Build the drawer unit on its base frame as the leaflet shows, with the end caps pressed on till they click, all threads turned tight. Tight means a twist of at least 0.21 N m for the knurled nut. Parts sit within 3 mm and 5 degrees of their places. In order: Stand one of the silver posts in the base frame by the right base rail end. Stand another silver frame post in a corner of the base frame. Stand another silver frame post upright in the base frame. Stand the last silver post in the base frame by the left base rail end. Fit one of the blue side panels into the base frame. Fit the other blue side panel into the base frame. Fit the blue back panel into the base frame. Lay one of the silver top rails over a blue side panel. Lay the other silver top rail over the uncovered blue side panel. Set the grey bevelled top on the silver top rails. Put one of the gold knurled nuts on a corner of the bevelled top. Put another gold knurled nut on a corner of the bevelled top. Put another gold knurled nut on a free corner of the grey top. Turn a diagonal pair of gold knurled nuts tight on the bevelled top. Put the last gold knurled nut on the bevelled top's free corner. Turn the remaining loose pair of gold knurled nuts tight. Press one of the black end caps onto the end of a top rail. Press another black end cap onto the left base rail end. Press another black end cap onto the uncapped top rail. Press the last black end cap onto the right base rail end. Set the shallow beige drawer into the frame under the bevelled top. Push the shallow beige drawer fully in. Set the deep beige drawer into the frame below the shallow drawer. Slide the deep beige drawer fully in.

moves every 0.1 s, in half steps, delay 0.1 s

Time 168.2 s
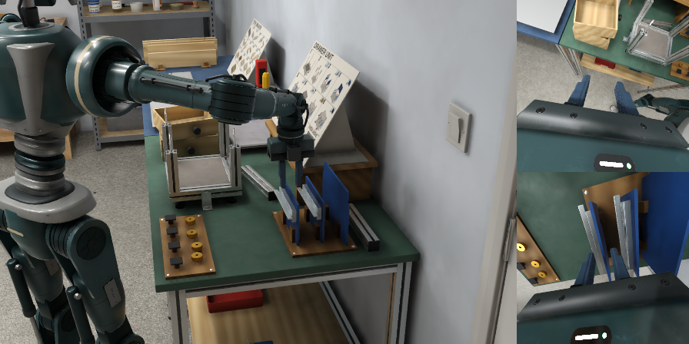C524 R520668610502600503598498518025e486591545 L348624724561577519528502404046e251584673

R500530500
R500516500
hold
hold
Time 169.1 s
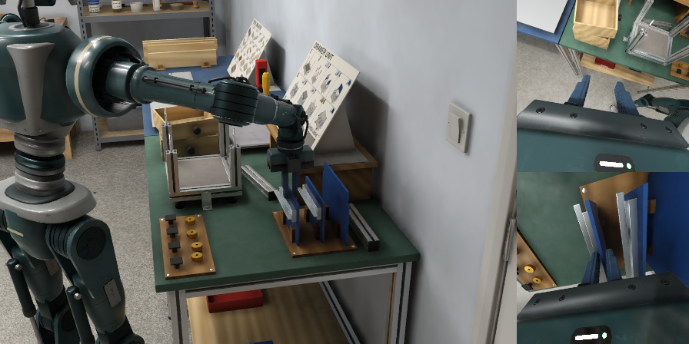C524 R519675610502600503598498518009e487592546 L348624724561577519528502404046e251584673

hold
hold
R500490500
R500470500
R499444502500502500500
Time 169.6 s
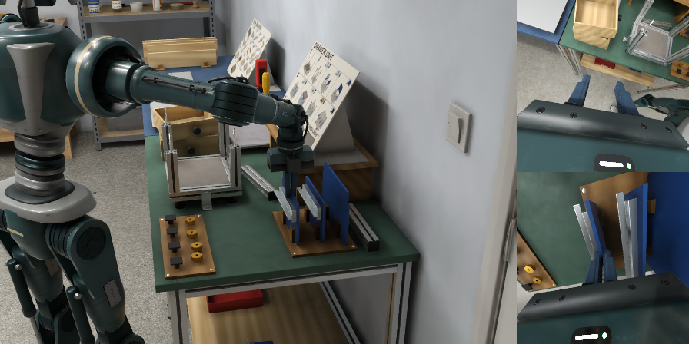C524 R520674610502600502598498518005e487592546 L348624724561577519528502404046e251584673

R495428504500506500500
R480416516500518500500
R459408531500536500500
R445402543502550501500
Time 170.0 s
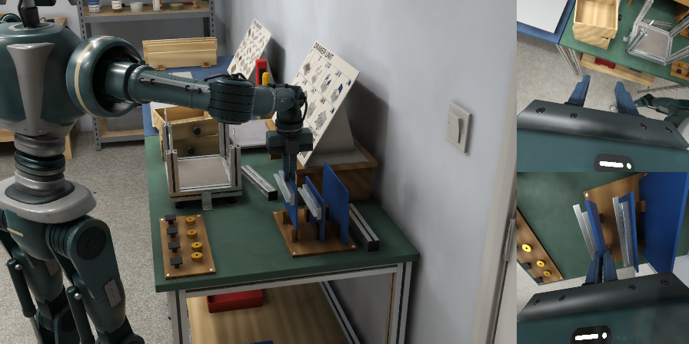C524 R518661611502600502599498513005e486590544 L348624724561577519528502404046e251584673

R438400546501556503500
R438400546501558503500
R437400548499560502500
R439402549500560500500e522492547 Le501500498
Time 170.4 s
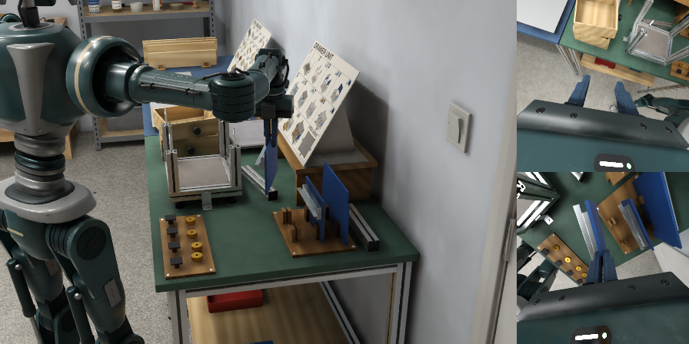C524 R506640620501600503597499475005e487589546 L348624724561577519528502404046e251584673

R437404550500558500500e523488557
R432414552500558500500e523484564
R424432556501558503500e522486573
R418454562502558501500e520482581
